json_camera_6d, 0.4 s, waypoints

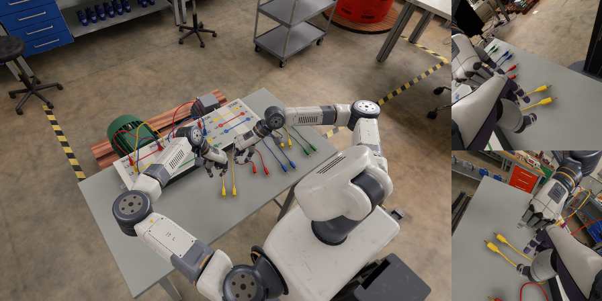R 64 41 1124, -10 74 67, -97 9 -24, 12, tips 15 27 125, 15 66 125, 6 43 74, -10 40 66, -21 39 59. L -37 94 1090, -9 73 68, -97 9 -22, 12, tips 15 -28 124, 16 -66 125, 7 -44 74, -10 -41 66, -22 -39 60. Base. Camera 1043, 2 -59 -81
{"right": {"position": [0.064, 0.041, 1.124], "rotation": [0.239, 0.671, -0.702, -0.966, 0.091, -0.242], "gripper": 0.012, "thumb": [0.015, 0.027, 0.125], "index": [0.015, 0.066, 0.125], "middle": [0.006, 0.043, 0.074], "ring": [-0.010, 0.040, 0.066], "little": [-0.021, 0.039, 0.059]}, "left": {"position": [-0.037, 0.094, 1.090], "rotation": [0.220, 0.681, -0.698, -0.971, 0.089, -0.220], "gripper": 0.012, "thumb": [0.015, -0.028, 0.124], "index": [0.016, -0.066, 0.125], "middle": [0.007, -0.044, 0.074], "ring": [-0.010, -0.041, 0.066], "little": [-0.022, -0.039, 0.060]}, "base": [0.000, 0.000, 0.000]}

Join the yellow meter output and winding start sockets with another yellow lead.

{"right": {"position": [0.086, 0.084, 1.140], "rotation": [0.064, 0.289, -0.955, -0.998, 0.016, -0.062], "gripper": 0.012, "thumb": [0.015, 0.027, 0.125], "index": [0.015, 0.066, 0.125], "middle": [0.006, 0.043, 0.074], "ring": [-0.010, 0.040, 0.066], "little": [-0.021, 0.039, 0.059]}, "left": {"position": [-0.025, 0.122, 1.131], "rotation": [0.050, 0.320, -0.946, -0.999, 0.016, -0.047], "gripper": 0.012, "thumb": [0.015, -0.027, 0.124], "index": [0.015, -0.066, 0.125], "middle": [0.007, -0.044, 0.074], "ring": [-0.010, -0.041, 0.066], "little": [-0.021, -0.039, 0.059]}, "base": [0.000, 0.000, 0.000]}
